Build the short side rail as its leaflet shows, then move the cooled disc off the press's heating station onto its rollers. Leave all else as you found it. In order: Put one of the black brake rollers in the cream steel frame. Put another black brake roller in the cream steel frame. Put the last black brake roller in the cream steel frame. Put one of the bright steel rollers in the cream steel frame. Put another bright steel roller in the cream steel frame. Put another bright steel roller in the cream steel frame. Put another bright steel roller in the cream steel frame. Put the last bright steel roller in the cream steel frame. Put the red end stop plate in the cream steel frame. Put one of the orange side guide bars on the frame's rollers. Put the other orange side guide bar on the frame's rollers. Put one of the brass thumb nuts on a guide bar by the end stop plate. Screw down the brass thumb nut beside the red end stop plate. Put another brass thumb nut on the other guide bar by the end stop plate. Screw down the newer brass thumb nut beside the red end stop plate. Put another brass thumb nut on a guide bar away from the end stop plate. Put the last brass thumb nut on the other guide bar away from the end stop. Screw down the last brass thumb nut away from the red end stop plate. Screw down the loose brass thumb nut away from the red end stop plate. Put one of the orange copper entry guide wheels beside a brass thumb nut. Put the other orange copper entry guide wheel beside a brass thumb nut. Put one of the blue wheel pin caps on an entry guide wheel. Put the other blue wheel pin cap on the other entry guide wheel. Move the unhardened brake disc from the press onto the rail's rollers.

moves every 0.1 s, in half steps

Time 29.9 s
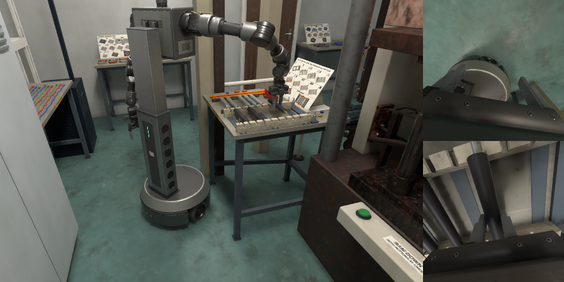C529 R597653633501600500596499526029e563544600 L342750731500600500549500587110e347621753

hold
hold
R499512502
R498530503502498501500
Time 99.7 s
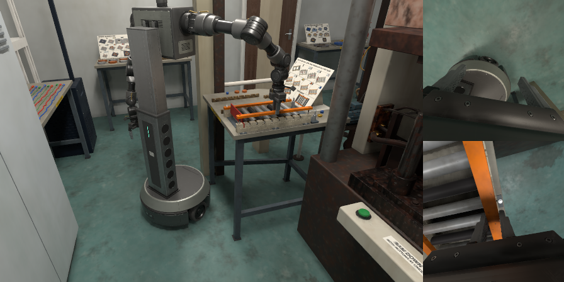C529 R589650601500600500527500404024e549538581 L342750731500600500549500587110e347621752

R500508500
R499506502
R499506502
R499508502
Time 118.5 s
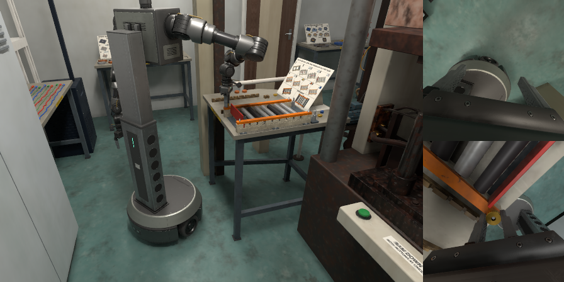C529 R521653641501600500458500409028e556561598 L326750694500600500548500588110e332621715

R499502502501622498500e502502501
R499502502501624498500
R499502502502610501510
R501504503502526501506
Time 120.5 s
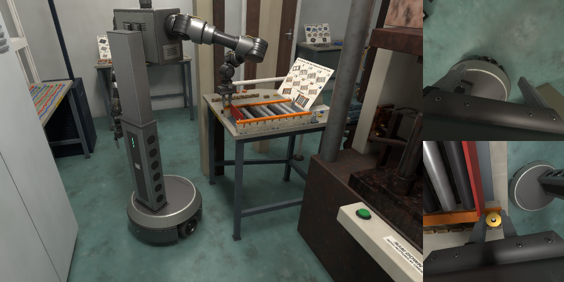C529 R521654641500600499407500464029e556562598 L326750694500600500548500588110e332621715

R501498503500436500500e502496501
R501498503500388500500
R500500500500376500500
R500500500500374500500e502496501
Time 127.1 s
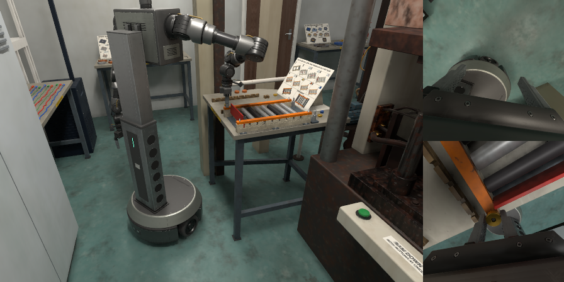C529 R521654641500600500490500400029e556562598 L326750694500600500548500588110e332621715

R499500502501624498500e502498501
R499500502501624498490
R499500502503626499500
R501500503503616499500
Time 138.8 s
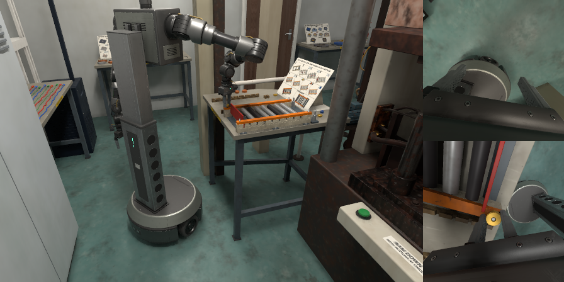C529 R521654641501600499423500436029e555563597 L326750694500600500548500588110e332621715

R501500503503616499500e501496498
R501500503503574499500
R501498503501528498500
R501498503500506500500
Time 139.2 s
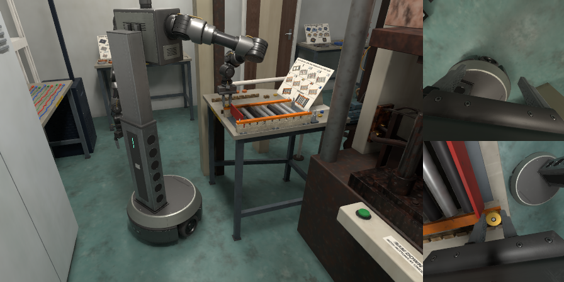C529 R521654641500600500403500475029e556562597 L326750694500600500548500588110e332621715

hold
hold
R500500500
hold
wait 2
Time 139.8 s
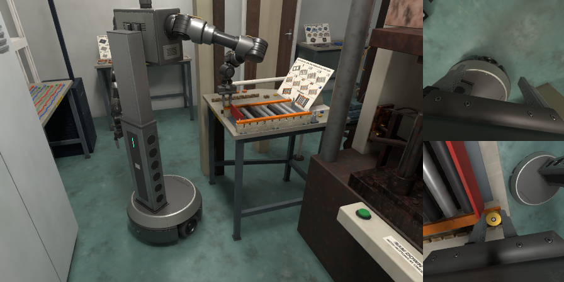C529 R521654641500600500403500475029e556562597 L326750694500600500548500588110e332621715

R501500503500450500510
R501498503500400500506
R501498503500378500500
R500500500500376500500
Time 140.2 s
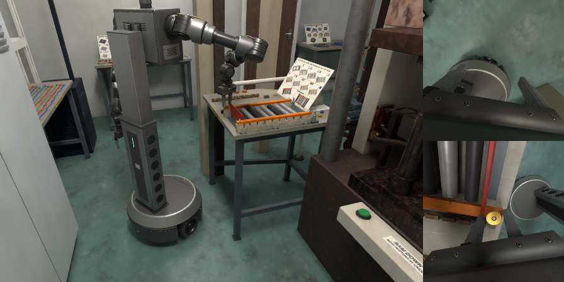C529 R521654642501600500431500428035e556562597 L326750694500600500548500588110e332621715

R500500500500376500500e502494504
R500500500500376500500
R500500500500376500500
R500500500500392500488
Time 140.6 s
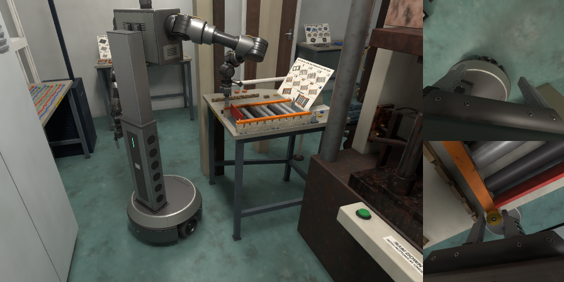C529 R521654642500600500513500401035e556562598 L326750694500600500548500588110e331621715

R500500500500476500500
R499500502500564500500
R499500502500612500500e501498503
R499500502500624500491
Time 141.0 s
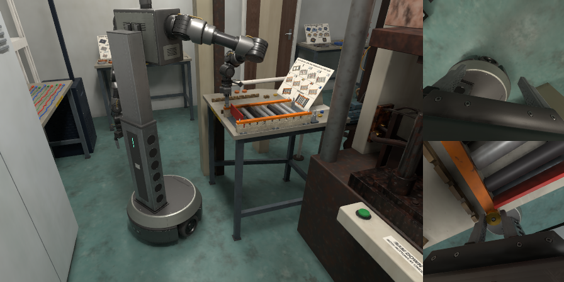C529 R521654642500600500491500400029e556562597 L326750694500600500548500588110e332621715

R499500502500626500500
R501500503501626498500
R501500503501624498500
R501500503501608498510e502500501
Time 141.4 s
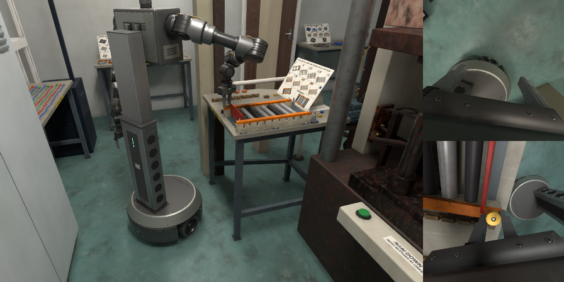C529 R521654641501600499417500445028e555563597 L326750693500600500548500588110e332621715

R501500503503524499506
R501500503500436500500
R500500500500388500500
R500500500500376500500
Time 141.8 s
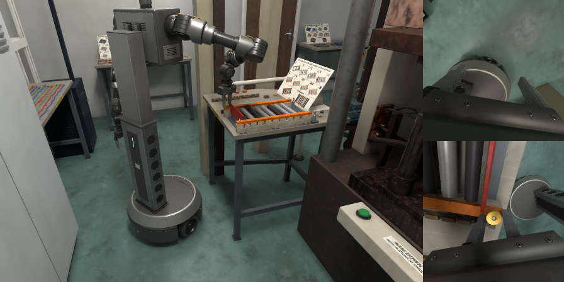C529 R521654642500600500431500428034e556563597 L326750694500600500548500588110e332621715

R500500500500374500500e502494504
R500498500500376500500
R500498500500376500500
R500500500500394500488
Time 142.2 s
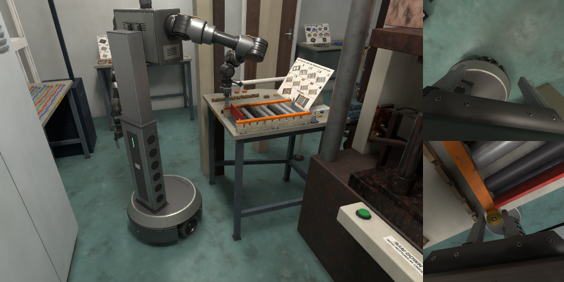C529 R521654642500600500513500401034e556562598 L326750694500600500548500588110e332621715

R500500500500474500500
R501500498500564500500
R499500497500614500500e501496503
R499500502500624500500
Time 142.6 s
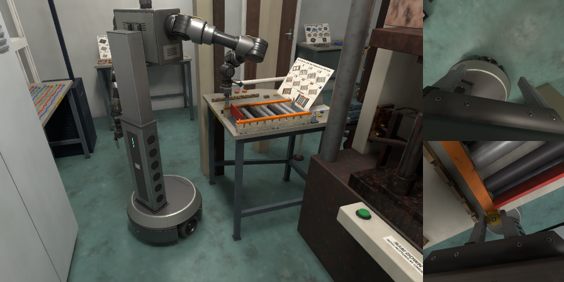C529 R521654641500600500490500400029e556562597 L326750694500600500548500588110e332621715

R499500502500624500500
R499500502501624498491
R499500502501624498500
R499500504501608498510
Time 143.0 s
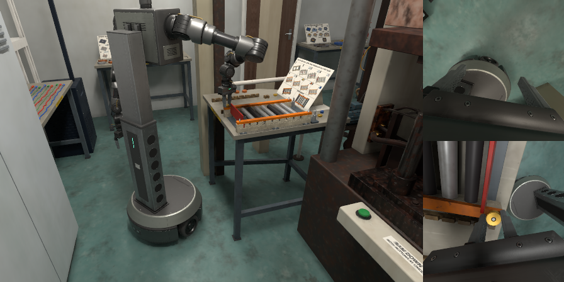C529 R521654641500600499417500445029e555563597 L326750694500600500548500588110e332621715

R499500504501526498506
R499500504500436500500e503496502
R500500500500386500500
R502500501500376500500
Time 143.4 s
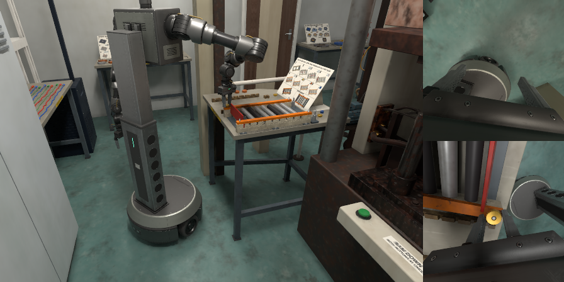C529 R521654642501600500431500427035e556562598 L326750694500600500548500588110e332621715

R501500498500376500500
R500500500500376500500e502494504
R500500500500376500500
R500500500500392500488
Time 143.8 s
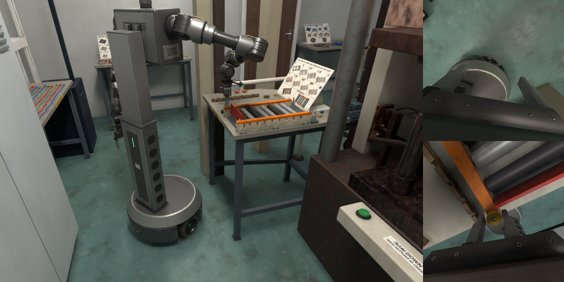C529 R521654642501600500513500401035e556562598 L326750693500600500548500588110e332621715

R500500500500474500500
R499500502500564500500
R499500502500614500500
R499500502500624500500
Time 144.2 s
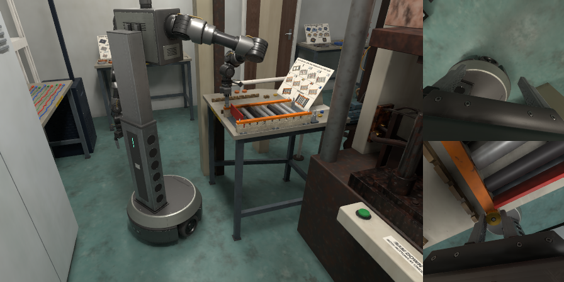C529 R521654642500600500492500400029e556562598 L326750694500600500548500588110e332621715

R499498502501626498490e502498501
R501498503501626498500
R501498503503626499500
R501498503503618499500
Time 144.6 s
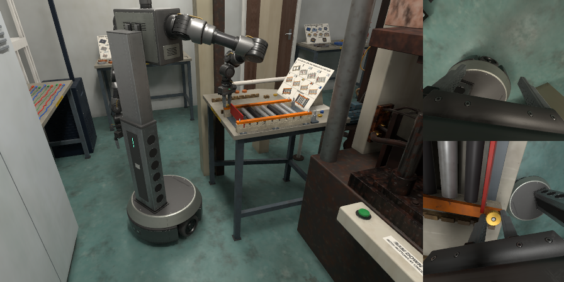C529 R521654641500600499417500444029e555563597 L326750694500600500548500588110e332621715

R501498503503576499500
R501498503501532498500
hold
hold
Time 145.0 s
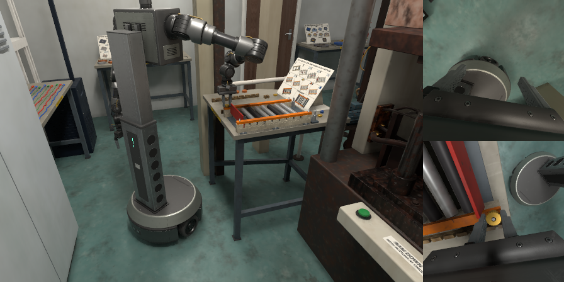C529 R521654641500600500403500475029e555563597 L326750694500600500548500588110e332621715

hold
R501498503500450500510e502494504
R501498503500400500506
R501498503500378500500
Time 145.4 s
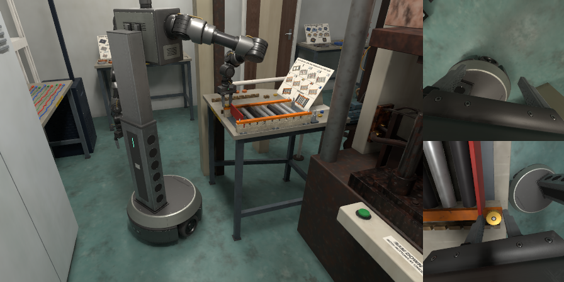C529 R521654642500600500416500445039e556562597 L326750694500600500548500588110e332621715

R500500500500374500500
R501500498500376500500
R501500498500376500500e502494504
R500500500500374500500
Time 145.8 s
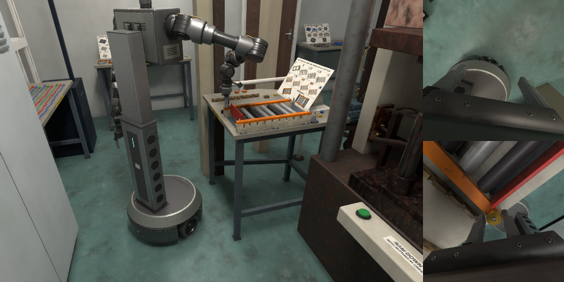C529 R521654642500600500491500400035e556562598 L326750693500600500548500588110e332621715

R499500502500392500487
R500500500500476500500
R499500502500566500500
R499500502501614498500
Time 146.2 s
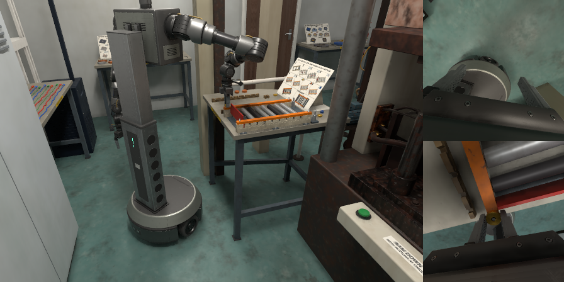C529 R521654642500600500513499401029e556562598 L326750694500600500548500588110e332621715

R499500502501624498491e502498501
R499500502502624501500
R499500502502626501500
R501500503503624499500
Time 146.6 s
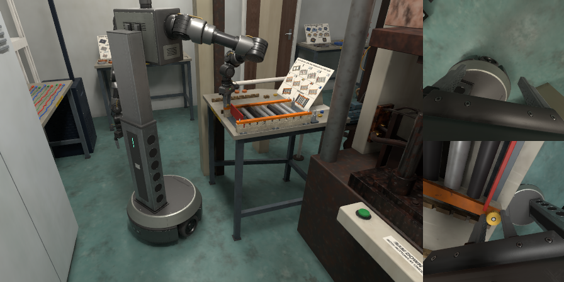C529 R521654641500600499431500428029e556562597 L326750694500600500548500588110e332621715

R501500503501608498510
R501500503501526498506
R501500503500436500500e504494501
R501500503500386500500
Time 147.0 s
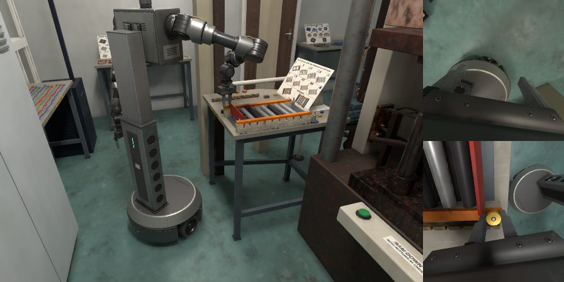C529 R521654641500600499416500446029e556562597 L326750694500600500548500588110e332621715

R501500503500374500500
R501500503500374500500
R499500502500372500500
R500500500500374500500e502494501
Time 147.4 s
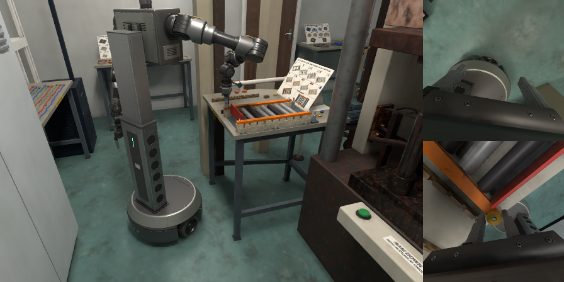C529 R521654642501600500491500400035e556563598 L326750694500600500548500588110e332621715

R500500500500392500465
R500498500500476500500
R499498502500564500500
R499498502502612501500
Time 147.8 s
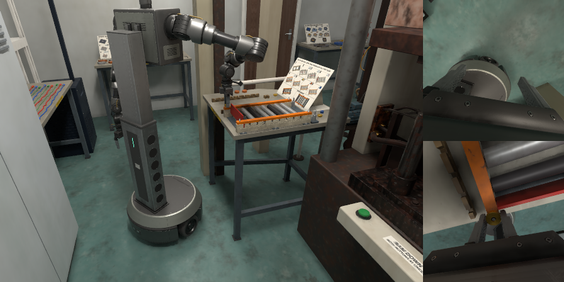C529 R521654642501600500513500401029e556562598 L326750694500600500548500588110e332621715

R499498502502624501500
R499498502500626500500e501500498
R501498503501626498500
R501498503501624498500
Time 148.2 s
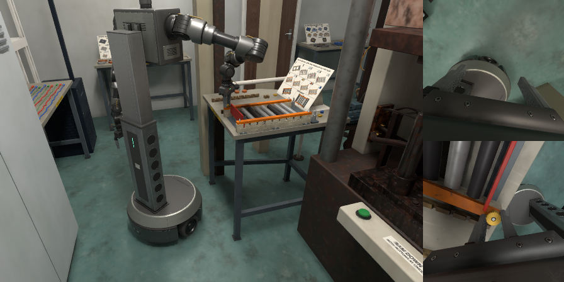C529 R521654641500600499431500427029e555563597 L326750694500600500548500588110e332621715

R501498503501608498510e502498501
R501498503503526499506
R499500502500436500500
R498500499500386500500
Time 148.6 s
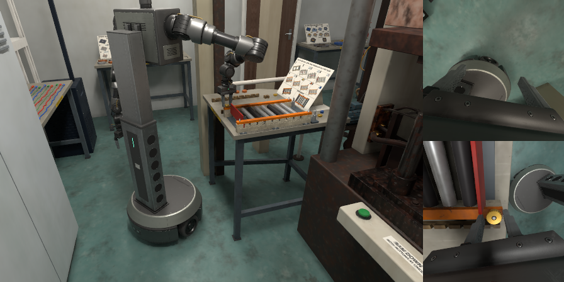C529 R521654642501600500417500445035e556562597 L326750694500600500548500588110e332621715

R500500500500376500500
R501500498500376500500e501494503
R500500500498376499500
R500500500498374499500
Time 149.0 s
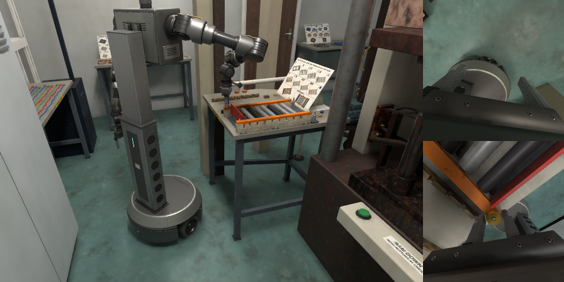C529 R521654642501600500491500400035e556562598 L326750694500600500548500588110e332621715

R500500500500392500465
R500500500500474500500
R501500498500566500500
R499500502502614501500e500498500
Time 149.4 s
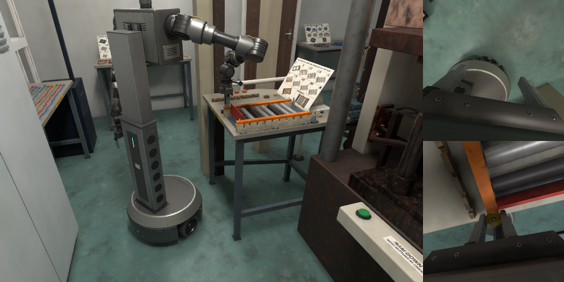C529 R521654642501600500513500401028e556562598 L326750694500600500548500588110e332621715

R499500502502626501500
R499500502502624501500
R499500502501626498500
R501500503501624498500
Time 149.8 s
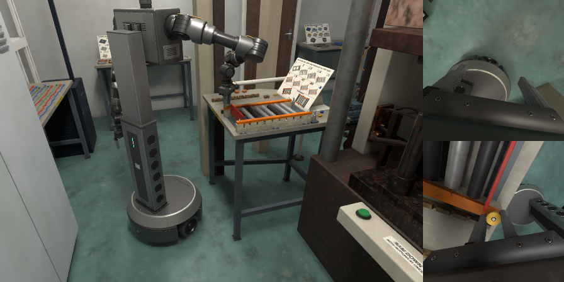C529 R521654641500600499430500428028e555563597 L326750694500600500548500588110e332621715

R501500503503614499500e500496500
R501500503503576499500
hold
hold
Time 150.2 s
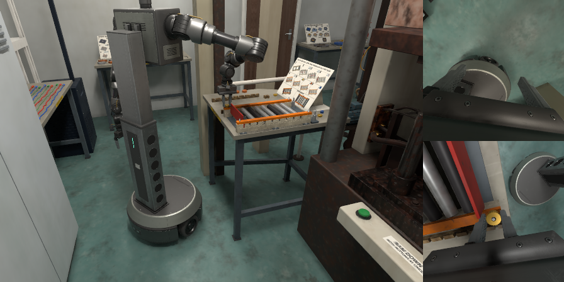C529 R521654641500600500403500475028e556562597 L326750694500600500548500588110e332621715

hold
R501498503500450500510
R501498503500402500506
R501500503500378500500
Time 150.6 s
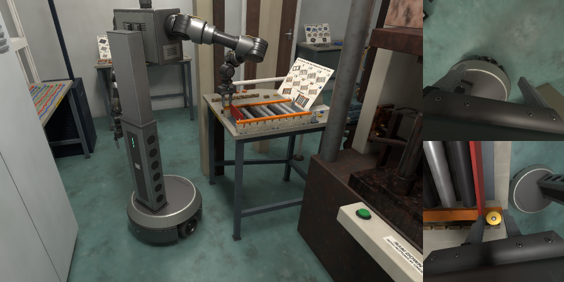C529 R521654642500600500417500445038e556562597 L326750694500600500548500588110e332621715

R500500500500378500500
R500500500500376500500
R500500500500392500465e502496504
R500500500500476500500
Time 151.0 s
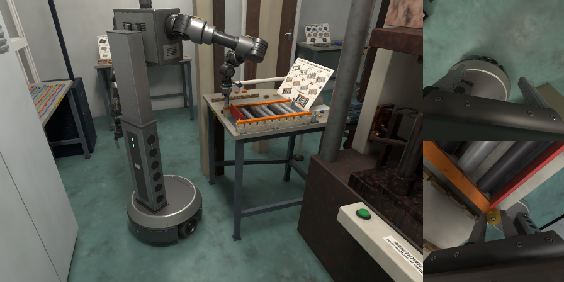C529 R521654642500600500487500401029e556562598 L326750694500600500548500588110e332621715

R501500503501566498500
R501500503501612498500
R501500503501624498500
R501500503503626499500e499498497
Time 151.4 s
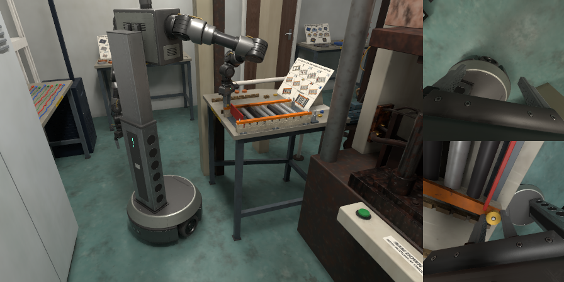C529 R521654641501600499431500428029e556563598 L326750694500600500548500588110e331621715

R501500503503616499500
R502500501500576500500
R502500501500532500500
hold
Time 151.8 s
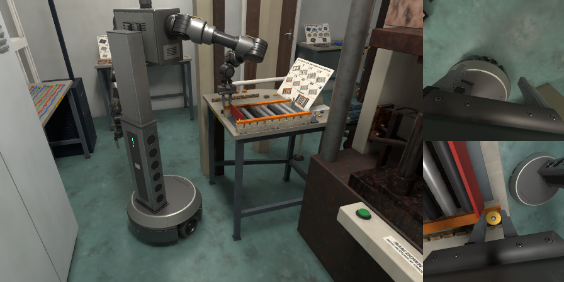C529 R521654642500600500403500474029e555563597 L326750694500600500548500588110e332621715

R502500501
hold
R502500501500474500510
R502500501500428500506
